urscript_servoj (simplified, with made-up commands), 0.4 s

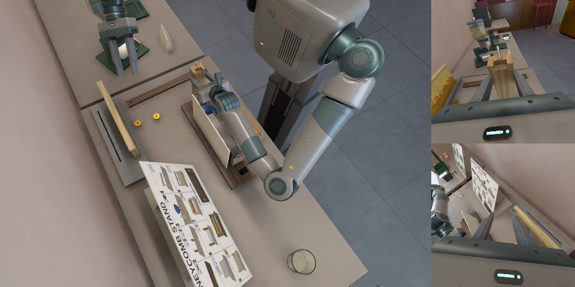R joints 83 80 -79 121 -72 51 6, 546 -302 427, 36 61 -71, 57 -74 -36, 54. L joints 48 15 -90 122 -135 34 4, 289 -243 255, -17 -90 -39, -98 19 0, 54. Torso joints 925. Base. Camera 728 370 1178, -28 -32 -91, -76 65 1
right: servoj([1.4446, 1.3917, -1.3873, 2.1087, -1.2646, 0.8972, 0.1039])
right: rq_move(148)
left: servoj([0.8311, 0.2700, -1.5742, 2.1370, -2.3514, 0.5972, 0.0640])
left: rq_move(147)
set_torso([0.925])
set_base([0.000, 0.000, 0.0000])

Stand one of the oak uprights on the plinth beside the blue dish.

right: servoj([1.4462, 1.3921, -1.3871, 2.1151, -1.2693, 0.8967, 0.1114])
left: servoj([0.8304, 0.2676, -1.5694, 2.1429, -2.3532, 0.6188, 0.0671])
left: rq_move(167)
set_base([0.000, 0.000, 0.0004])
